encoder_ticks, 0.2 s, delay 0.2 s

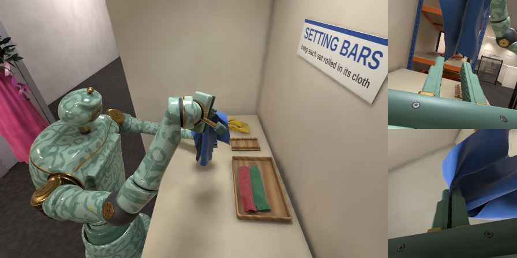R joints 117 20 -47 63 126 -94 -70, 629 -47 461, 38 80 -46, -29 -37 -88, 2. L joints 64 27 -43 79 -43 59 -101, 610 44 216, 9 -94 33, -100 -9 2, 25. Torso joints 228. Base. Camera 614 -609 786, -7 82 -57, 100 5 -5
3377,2273,1517,2766,3482,982,1248,2,2778,2360,1559,2945,1562,2719,900,25,228,0,0,2048

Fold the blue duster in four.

3393,2263,1519,2741,3489,971,1246,0,2818,2269,1558,2793,1567,2869,802,25,228,0,0,2048
